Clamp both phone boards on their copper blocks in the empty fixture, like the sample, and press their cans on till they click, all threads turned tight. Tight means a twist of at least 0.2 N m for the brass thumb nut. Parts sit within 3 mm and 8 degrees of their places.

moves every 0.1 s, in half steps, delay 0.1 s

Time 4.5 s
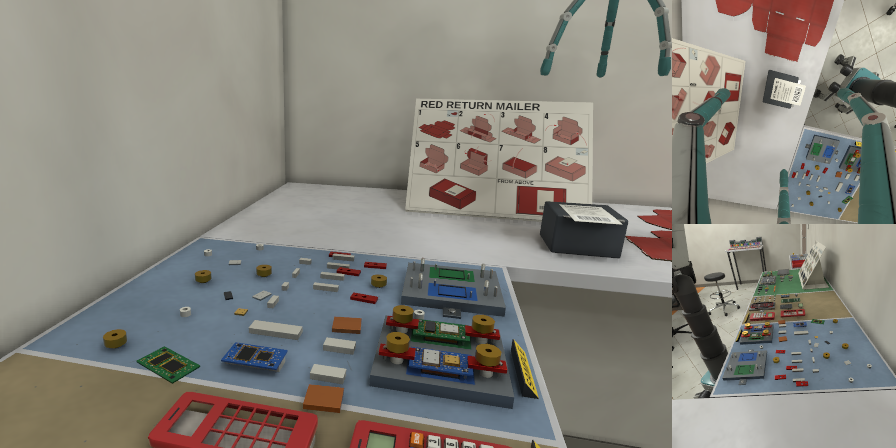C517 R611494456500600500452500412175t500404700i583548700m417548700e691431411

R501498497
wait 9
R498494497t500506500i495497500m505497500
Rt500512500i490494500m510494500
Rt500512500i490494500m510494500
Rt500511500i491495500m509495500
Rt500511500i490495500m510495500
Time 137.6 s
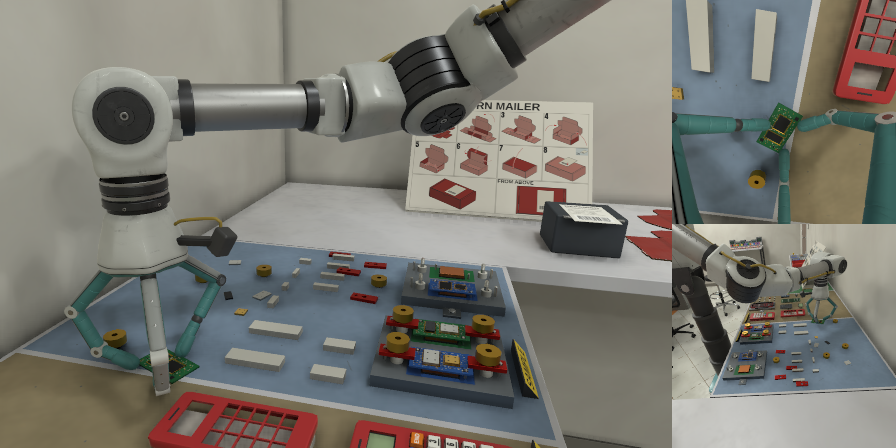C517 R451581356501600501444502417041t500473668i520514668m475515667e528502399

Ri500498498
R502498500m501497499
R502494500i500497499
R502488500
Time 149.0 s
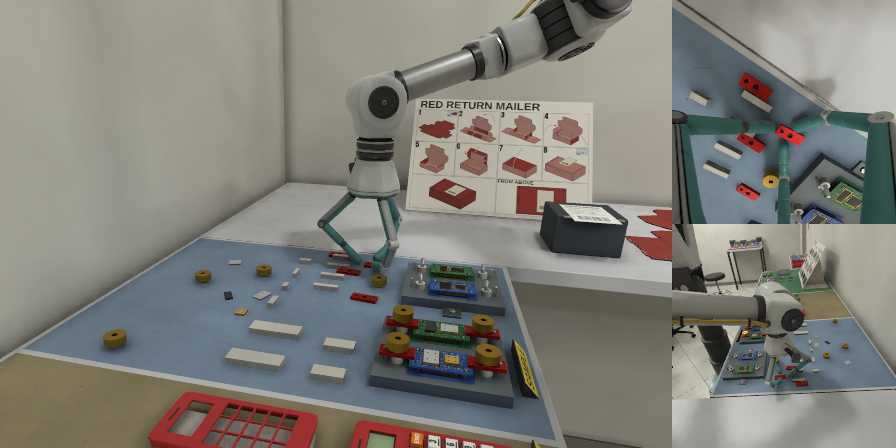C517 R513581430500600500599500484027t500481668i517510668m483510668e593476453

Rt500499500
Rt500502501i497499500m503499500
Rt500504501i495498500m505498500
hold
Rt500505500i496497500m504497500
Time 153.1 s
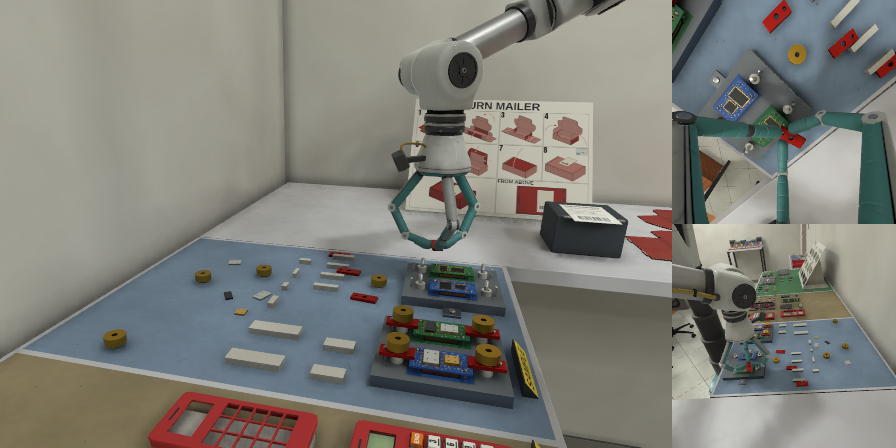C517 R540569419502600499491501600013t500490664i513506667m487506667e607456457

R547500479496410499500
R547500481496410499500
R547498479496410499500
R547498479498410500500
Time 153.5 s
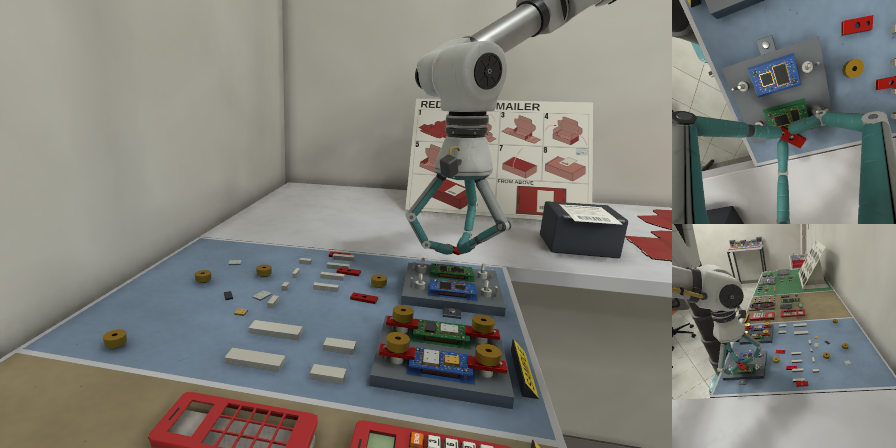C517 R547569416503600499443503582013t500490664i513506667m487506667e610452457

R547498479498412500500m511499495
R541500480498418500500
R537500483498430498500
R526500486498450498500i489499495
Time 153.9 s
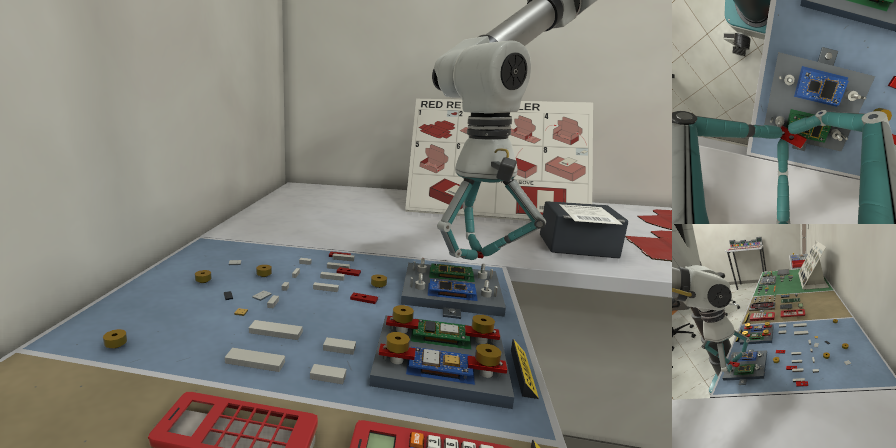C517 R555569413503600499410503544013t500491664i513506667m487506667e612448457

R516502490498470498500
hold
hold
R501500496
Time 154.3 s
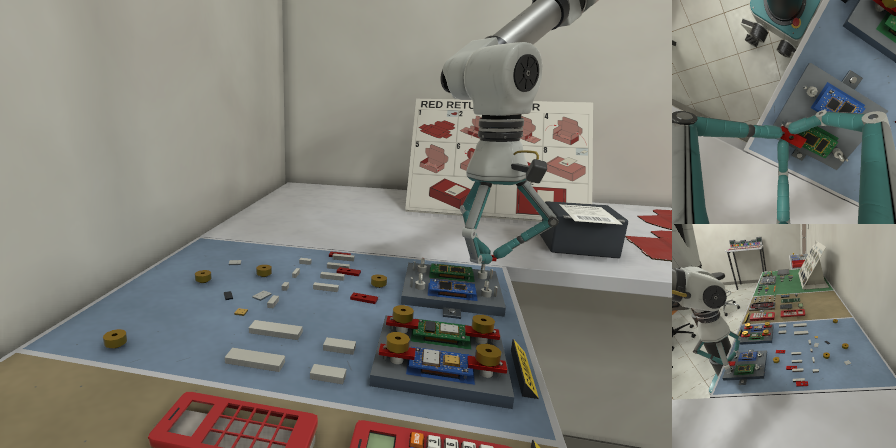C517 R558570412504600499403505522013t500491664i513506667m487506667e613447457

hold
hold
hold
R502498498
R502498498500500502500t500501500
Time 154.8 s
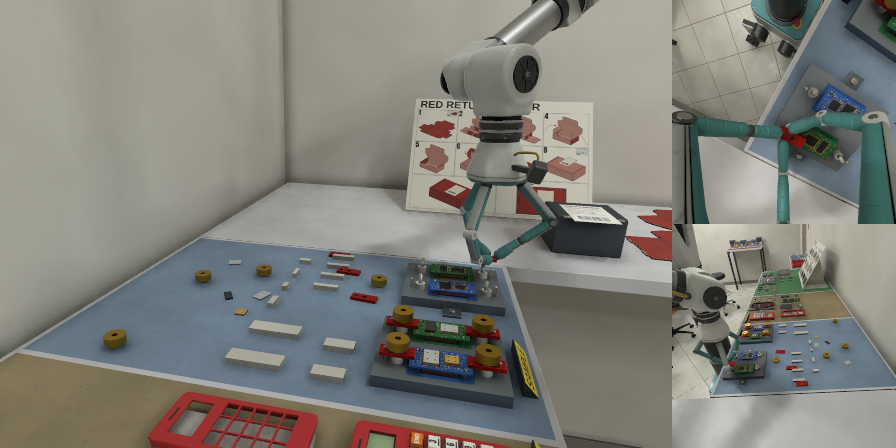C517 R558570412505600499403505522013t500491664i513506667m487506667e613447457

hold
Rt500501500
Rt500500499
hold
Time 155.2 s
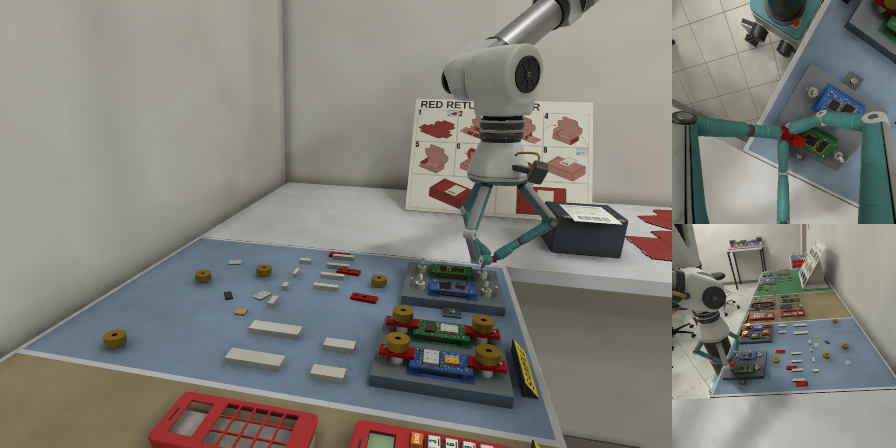C517 R558570412504600499403504522013t500491664i513506667m487506667e613447457

hold
Rt500501500i491497495m509496495
R502500498
hold
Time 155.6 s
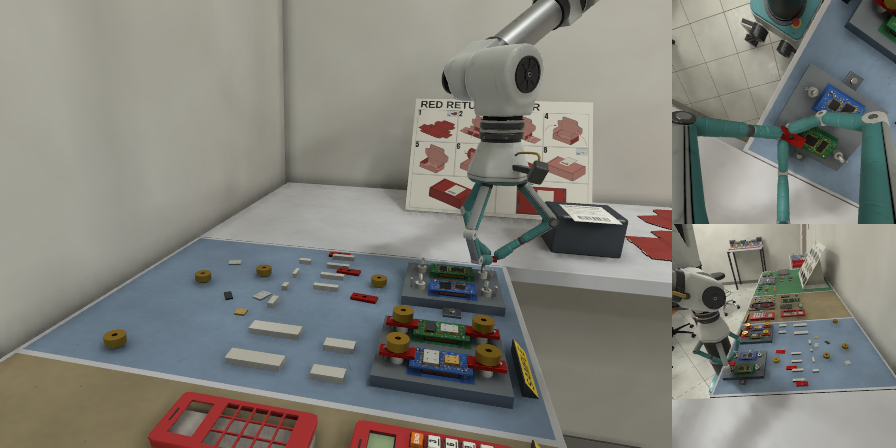C517 R558570412504600499403504522013t500490664i513505667m487505667e613447457

R503504497500502500500t500502499m509498495
R503504497m509499496
R503508495
R501508496
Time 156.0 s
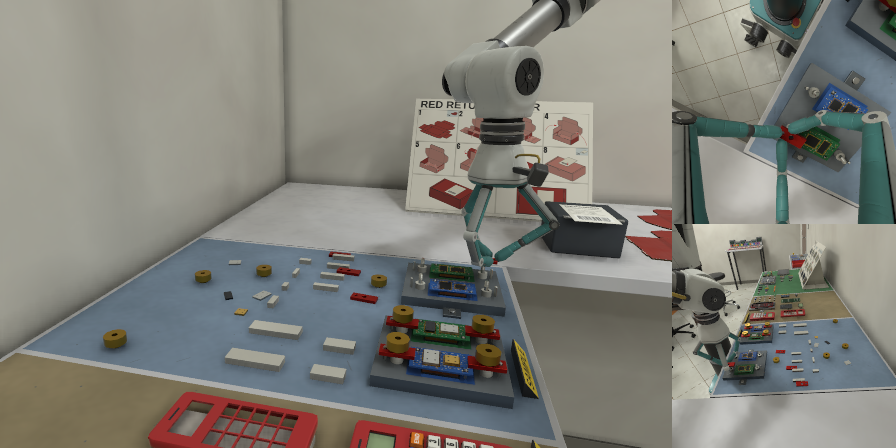C517 R558571412504600498403504523013t500490664i513505667m487504666e613447457

R501508496
hold
Rm509500496
hold
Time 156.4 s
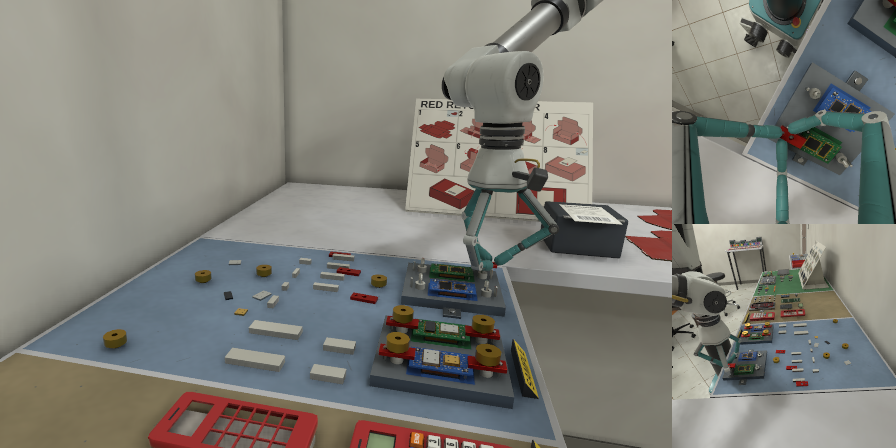C517 R558573411504600498403504523013t500490664i513505667m487504666e613448457

hold
R502500498i491497495
R502502498
R502508498
R502512498t500502498
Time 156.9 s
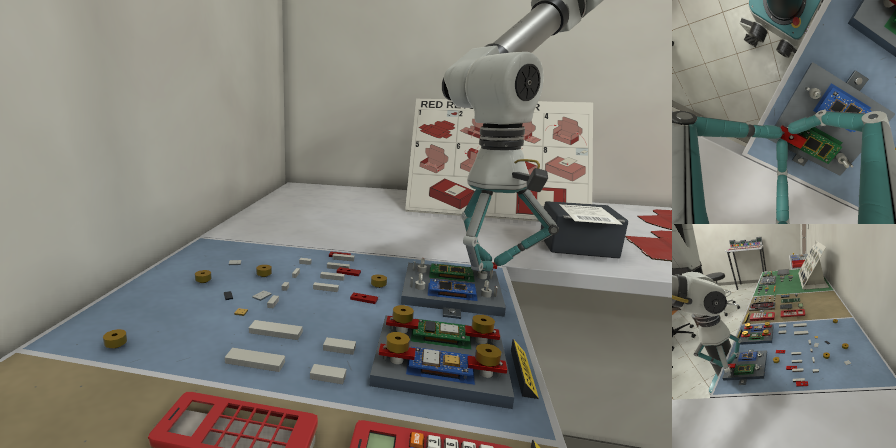C517 R558573412504600498403504523013t500490664i514505667m487505666e612449457

R502510498
hold
Rt500501500i491498496
hold
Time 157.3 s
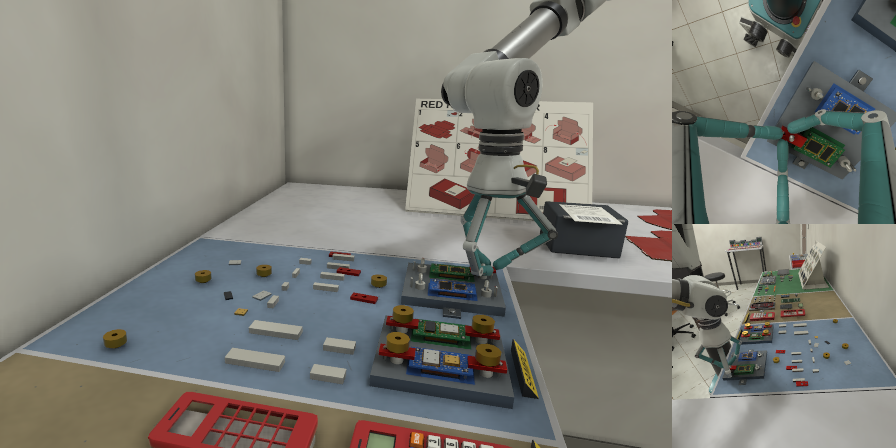C517 R558575412504600498403504523012t500491662i514504666m487505666e612450457

Ri490498496m509499496
hold
R501498496i495499498m505499498
Rt500499500i499500500m500499500
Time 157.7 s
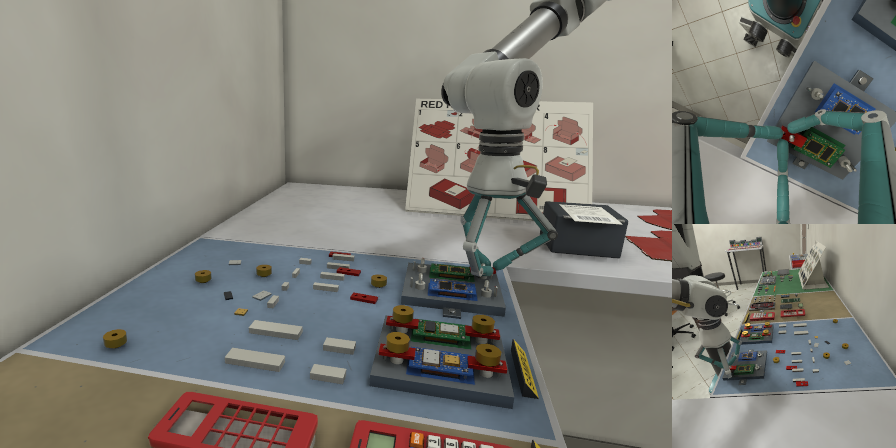C517 R558575412504600498403504523012t500491663i514504667m487505666e612450457

Ri501500500m499500500
Rt500498500i502501500m498501500
Rt500498500
Rt500496502i501502500m499502500
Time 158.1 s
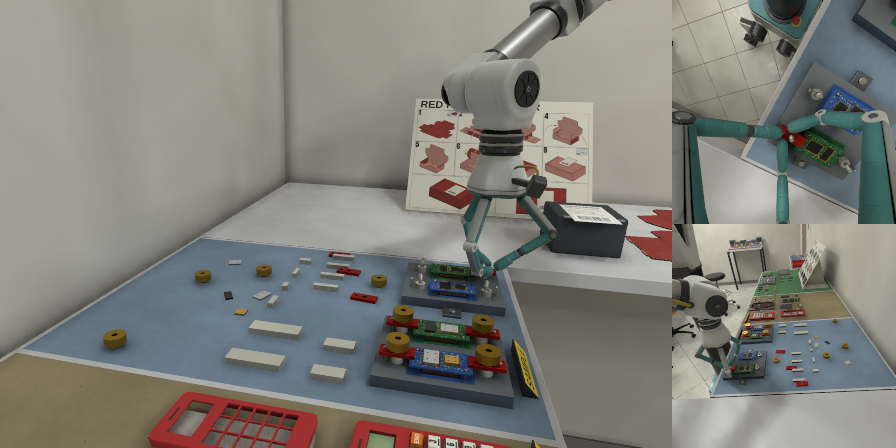C517 R558575411504600498403504523015t500490663i515505667m486506667e612450457

R502496498t500495503i500502500
R500490498t500496504i499503501m500502501
R490480494500502500500t500494503i502503501m497503501
R473468488
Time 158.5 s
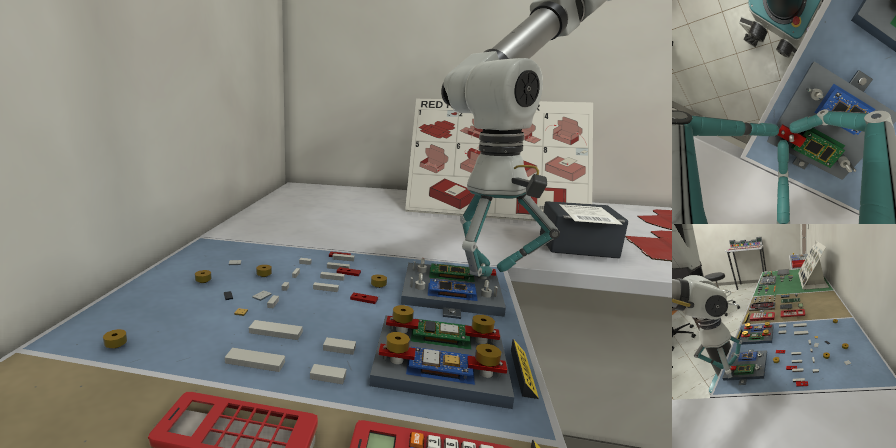C517 R558575412504600498403504523019t500485666i515507667m486507667e612450457

R446464478500504498500i502502500
R417470470499506496500
R395482464499508494500
R384490461499508494500e420598492
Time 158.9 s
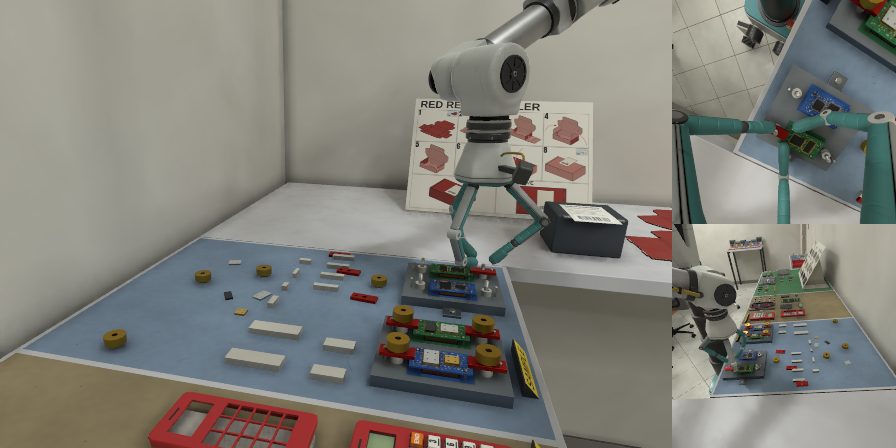C517 R551570409504600498403505525027t500481668i517510668m483510668e609454457

R380494458499508496500
R380496458499508496500
R382500457501508496500
R386504460501508496500
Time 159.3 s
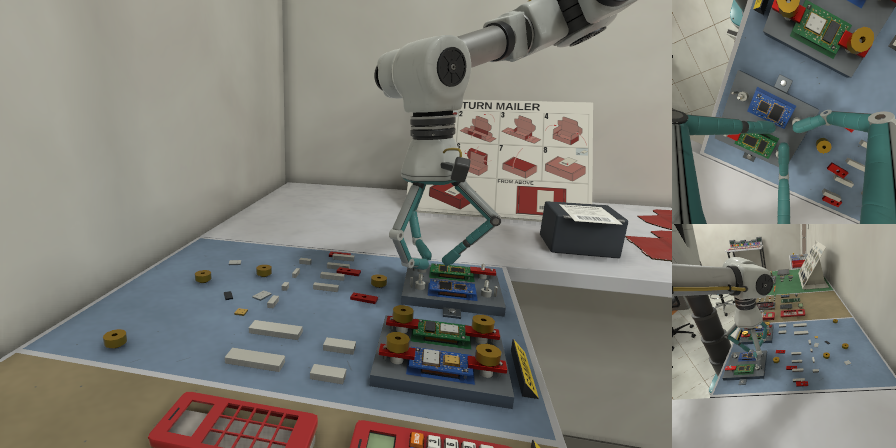C517 R532569403507600497405508530027t500481668i517510668m483510668e595471455

R402514465
R426526474500504498500
R455530482
R477526489500502500500
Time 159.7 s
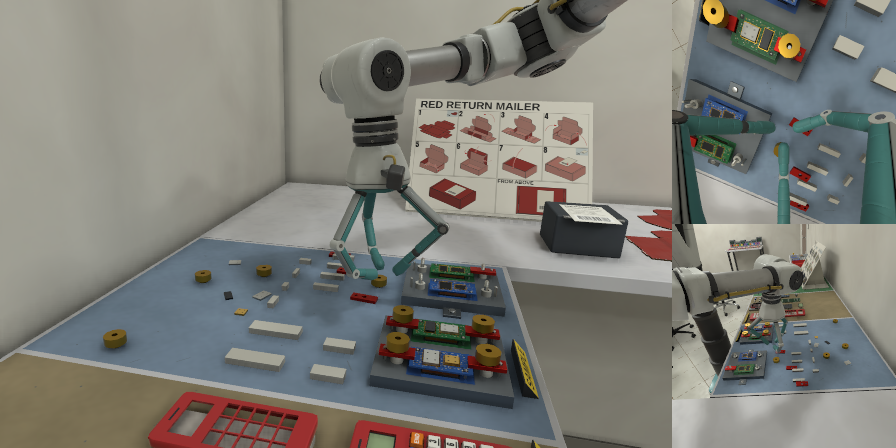C517 R513572397510599496406511533027t500481668i517510668m483510668e578485448

R492516494
R499508496
hold
hold
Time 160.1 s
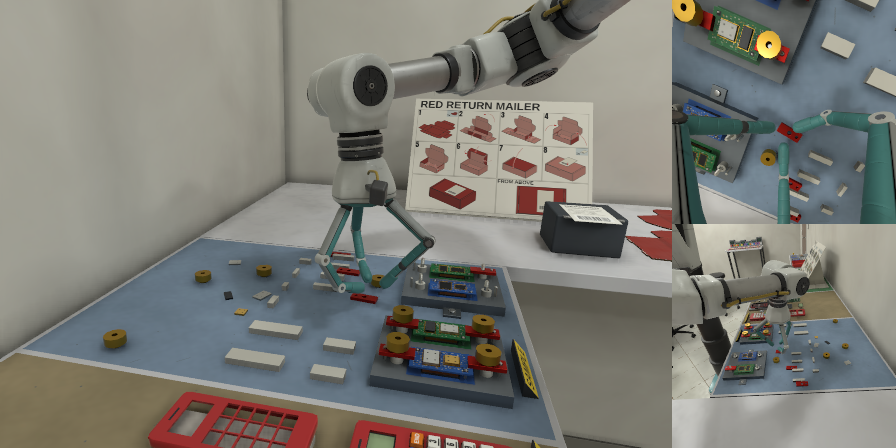C517 R511575396510599496407511534027t500481668i517510668m483510668e577486447

hold
hold
R502498498
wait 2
R502500500500500502500
R502502500501500504500
R502508502504502507500
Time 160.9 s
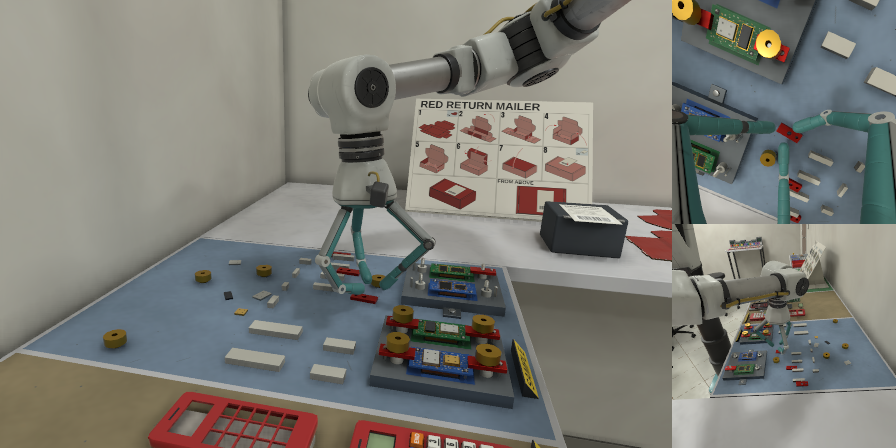C517 R511575396509600496406510534027t500481668i517510668m483510668e577486447

R503512503505502511500
R503516503505502513500
R503520505505502513500
R502522502
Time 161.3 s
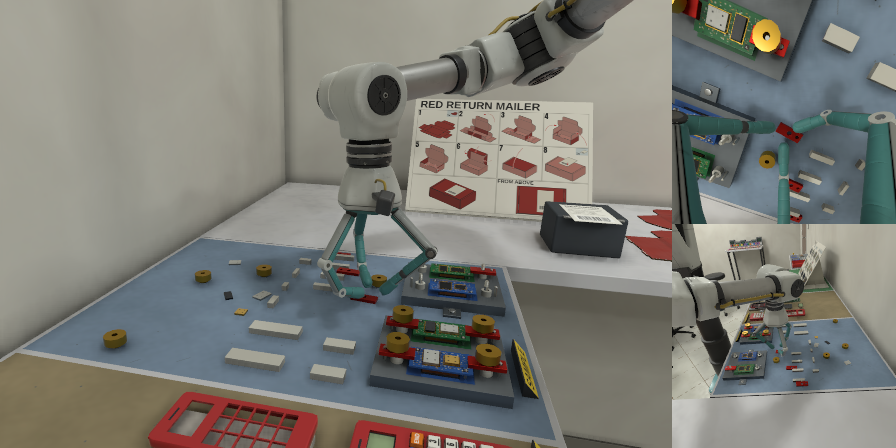C517 R511578397504600498406504535027t500481668i517510668m483510668e579486448

R502522502503500505500
hold
R502508498500500502500
hold
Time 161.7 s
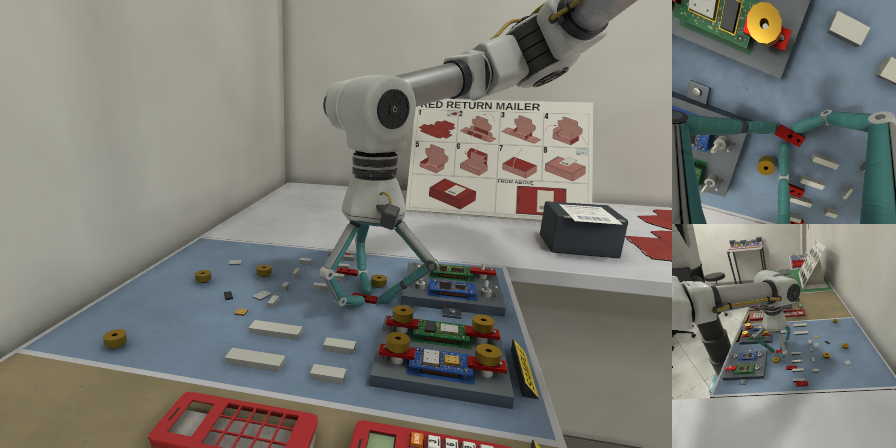C517 R511581398500600500406500535027t500481667i517510668m483510668e581486448

Rt500502500i497498500m503499500
Rt500504501i496497500m505498500
Ri496497500
Rt500504501i496498500m504497500
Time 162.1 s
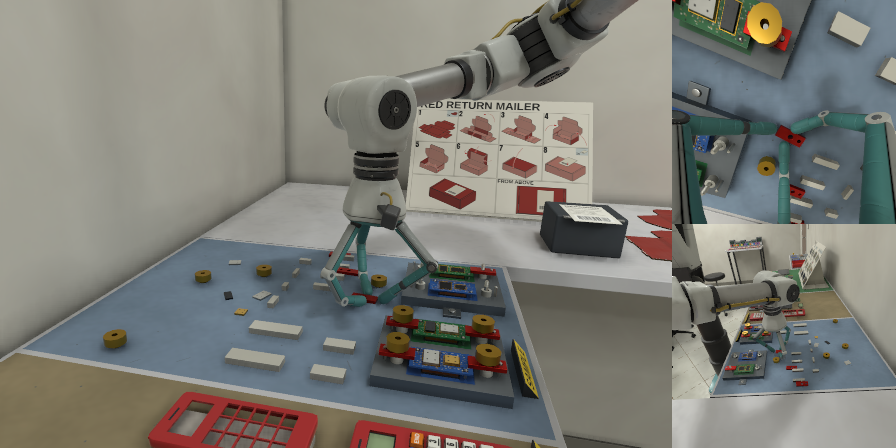C517 R511581398500600500406500535020t500484667i514508668m486509668e581486448

Rt500501500i498499499m501499499
Rt500503498i495498497m505497497
Rt500506496i491495494m508495494
Ri490495494m510495494
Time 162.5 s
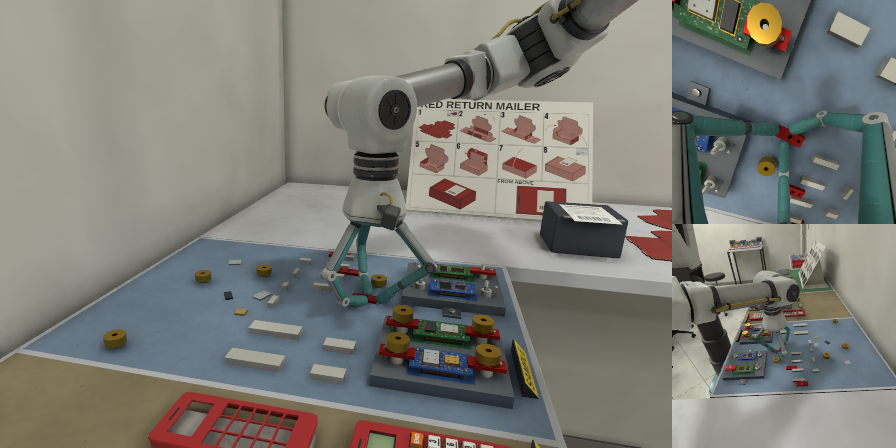C517 R511581398500600500406500535017t500486666i513507667m487507667e581486448

R502498498m510496495
R502496498t500503499
R502492498t500502499
R502486498
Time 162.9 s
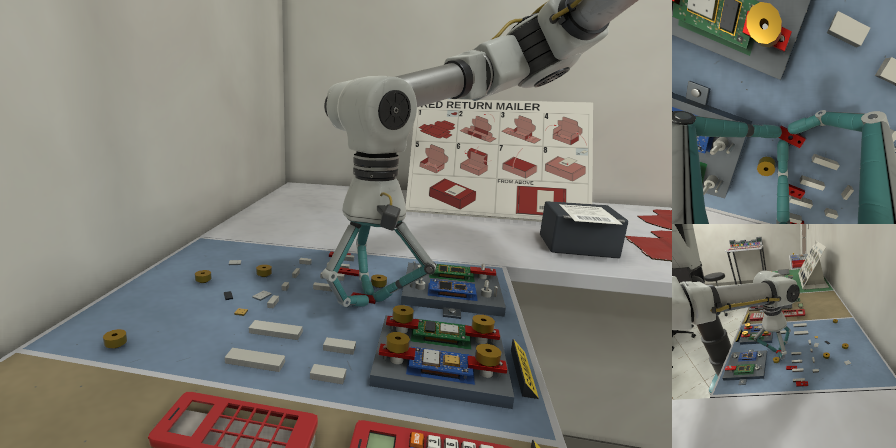C517 R511581398500600500406500535013t500489664i513505667m487506667e581486448

R502480498m509497495
R502476498i490498495
R502474498
R502474498
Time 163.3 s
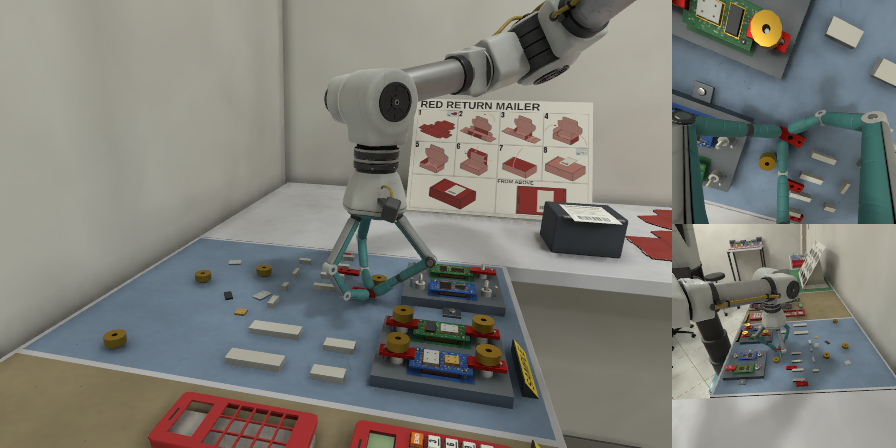C517 R511578398500600500406500535013t500489664i513505667m487506667e581485448

R502476498
hold
hold
hold
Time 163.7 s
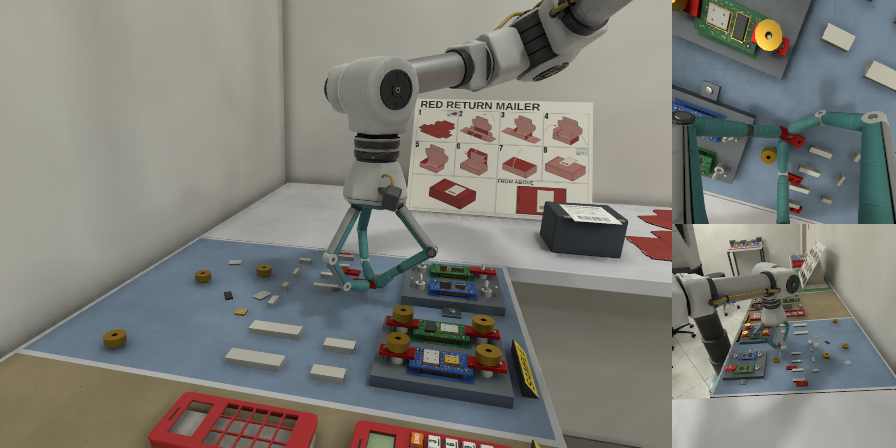C517 R511575398500600500406500535013t500489664i513505667m487506667e581484449

hold
R503494497500506500500
R508492498500516500500
R518484498500536500500
R526478498500556500500
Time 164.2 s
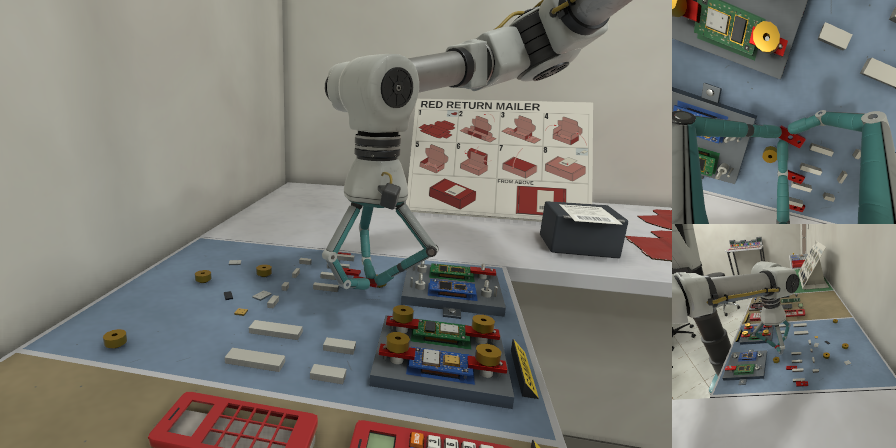C517 R511575398500600500408500540013t500489664i513505667m487506667e581484449

R534472496500572500500
R538472495500582500500m510497495
R540476497500586500500
R540482497500586500500
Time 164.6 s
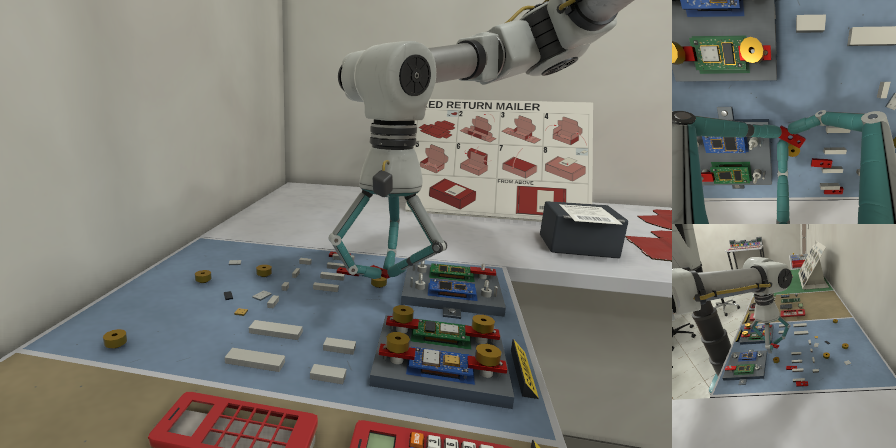C517 R517570398499600500436500577013t500489664i513505667m487506667e587481451

R540488497500588500500
R540494497500588500500i490499495
R540496497500588500500
R540498497500588500500
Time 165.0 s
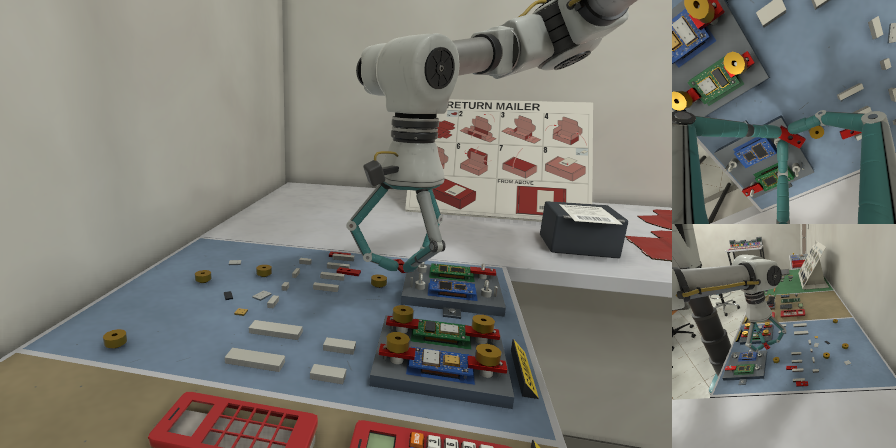C517 R524569398499600500481500598013t500490664i513505667m487506667e592478452

R540496497500588500500
R540498497500588500500
R540498495500588500500
R540498497500588502500
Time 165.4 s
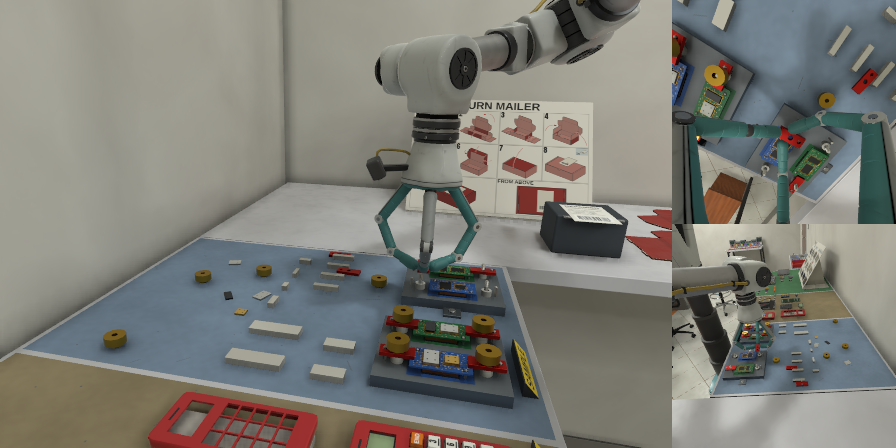C517 R530569398499600500525500597013t500490664i513505667m487506667e596477453

R540500497498588502500m510498495
R540500497498588502500
R540498497498588500500
R540498495498588500500
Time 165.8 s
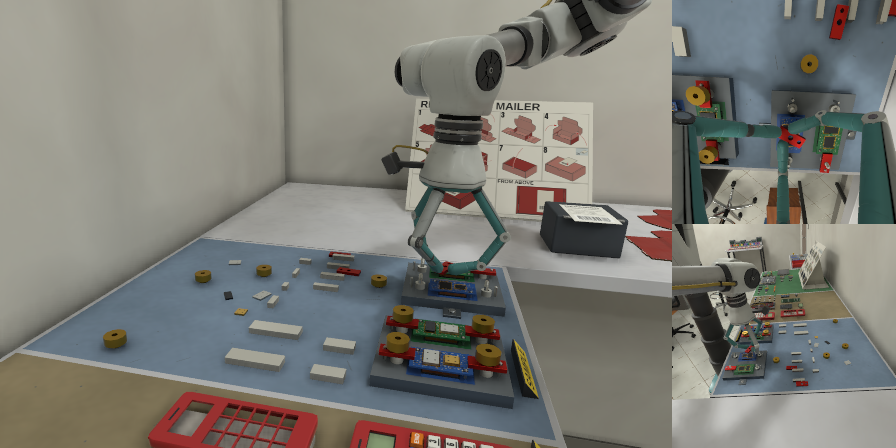C517 R537569398497600500573502568013t500490664i513505667m487506667e602472454

R540500497498588500500
R540500497498588500500
R540498497498588500500
R540498495498586500500
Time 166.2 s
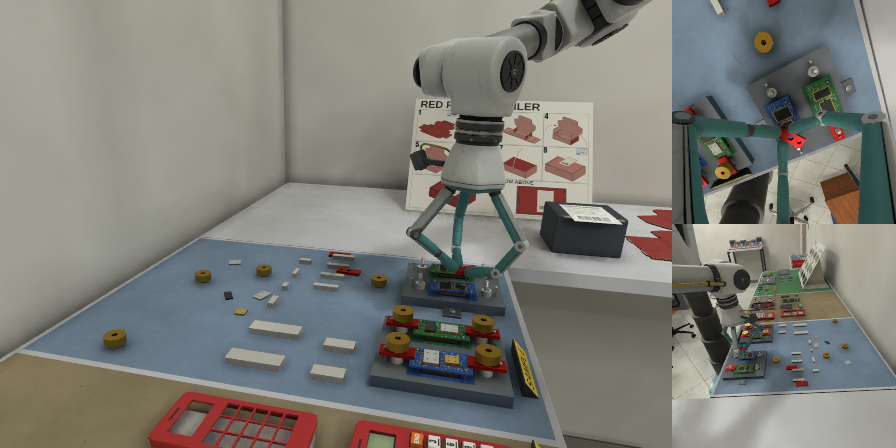C517 R543570397497600500597503524013t500490664i513505667m487506667e606468455

R536498496498580500500
R532498497498570500500
R524498497500550500500
R514500497500530500500
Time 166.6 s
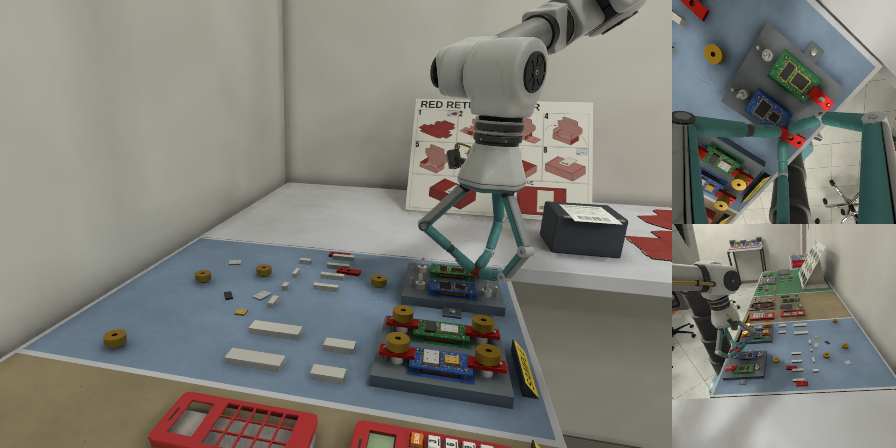C517 R548570397497600500599503486013t500490664i513505667m487506667e608464456

R505502497i489499495
hold
R502502498
Rm511498495
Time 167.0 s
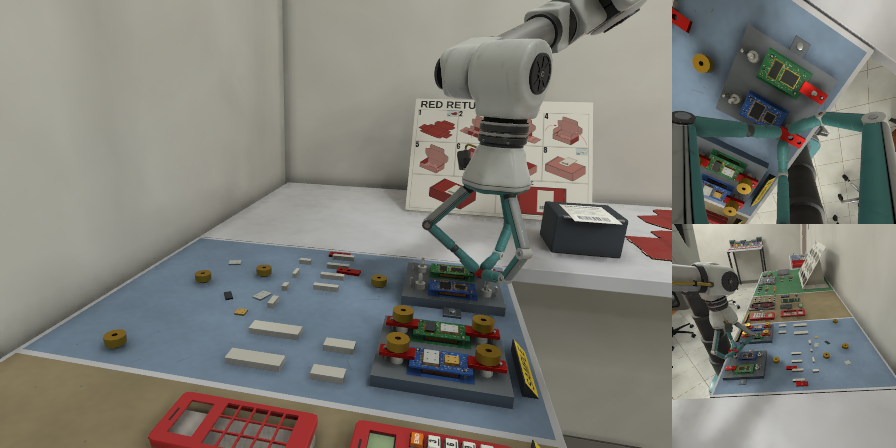C517 R549570397497600501597503477013t500490664i513506667m487506667e608464456

hold
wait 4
R500500498
R500504498500498502500
R499506496
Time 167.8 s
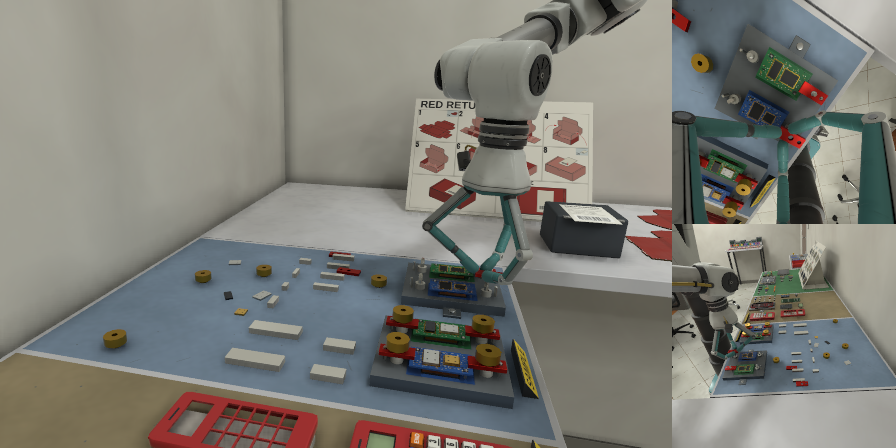C517 R549571397497600501597503478013t500490664i513506667m487506667e608464456

R501508496
R501510496t500501500
R502510498
hold
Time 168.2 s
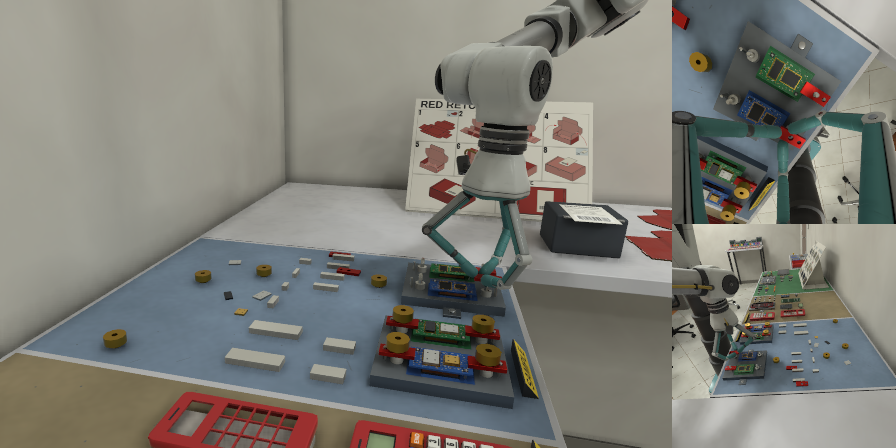C517 R549572397496600501598504478013t500490664i513506667m487506667e608465456

hold
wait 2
R501500496
R501504496
R502508498
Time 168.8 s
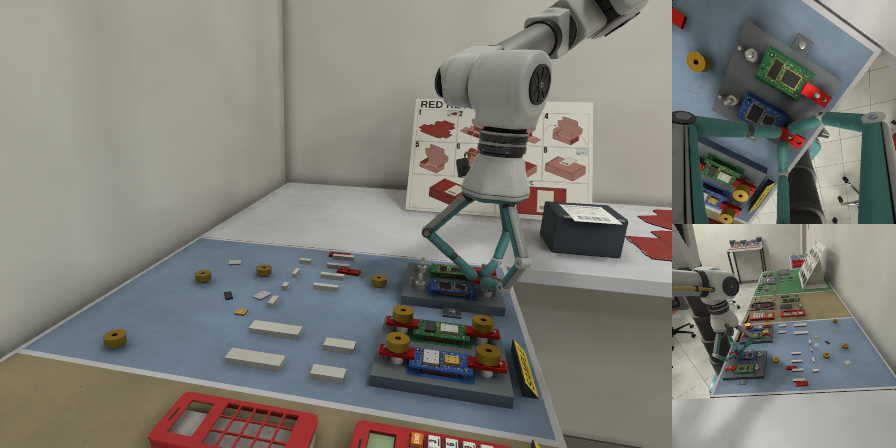C517 R549573397496600501598504478013t500490664i513506667m487506667e608465455

R502512498
R502510498
hold
hold
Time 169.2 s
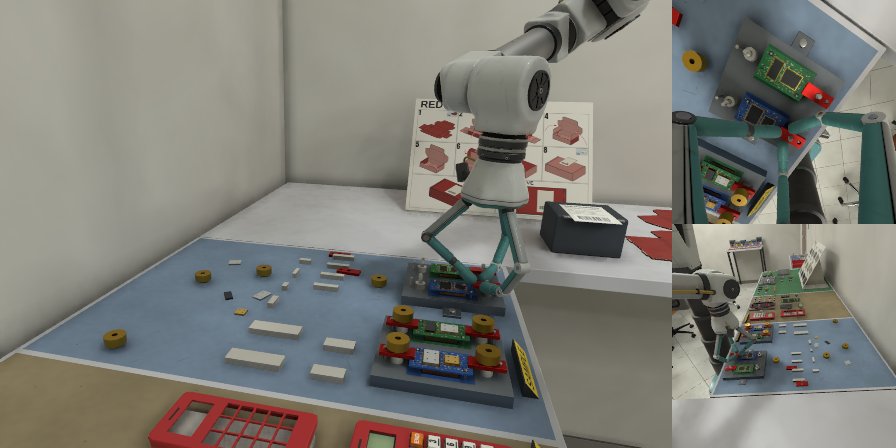C517 R549575397496600501598504478013t500490664i513506667m487506667e608467455

hold
Ri492499496m509499496
Rt500501500i497500499m503499499
Rt500499500i501500500m499500500
Rt500498500i501501500m499501500
